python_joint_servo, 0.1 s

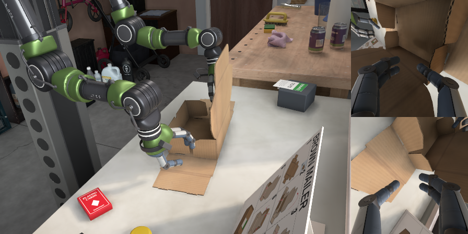R joints 11 11 82 4 -91 -73, 574 -212 87, 33 62 -71, 31 64 70, 40, tips 0 -29 146, 12 28 147, -12 28 147. L joints 0 10 83 9 -81 -80, 579 98 102, 25 -74 -63, 2 65 -76, 35, tips 0 24 144, 12 -28 146, -12 -28 146. Torso joints 735. Base. Camera 882 -860 607, -39 78 -49, 91 40 -8
right.servo_j([0.184, 0.189, 1.431, 0.070, -1.580, -1.278])
right.gripper.move(0.040)
right.move_thumb(0.000, -0.029, 0.146)
right.move_index(0.012, 0.028, 0.147)
right.move_middle(-0.012, 0.028, 0.147)
left.servo_j([-0.007, 0.167, 1.457, 0.149, -1.418, -1.402])
left.gripper.move(0.035)
left.move_thumb(0.000, 0.024, 0.144)
left.move_index(0.012, -0.028, 0.146)
left.move_middle(-0.012, -0.028, 0.146)
torso.move(0.735)
base.move(0.000, 0.000, 0.000)

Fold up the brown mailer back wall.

right.servo_j([0.332, 0.197, 1.337, 0.141, -1.487, -1.296])
right.move_index(0.012, 0.027, 0.146)
right.move_middle(-0.012, 0.027, 0.147)
left.servo_j([0.004, 0.174, 1.408, 0.169, -1.385, -1.423])
left.gripper.move(0.071)
left.move_thumb(0.000, 0.060, 0.145)
torso.move(0.734)
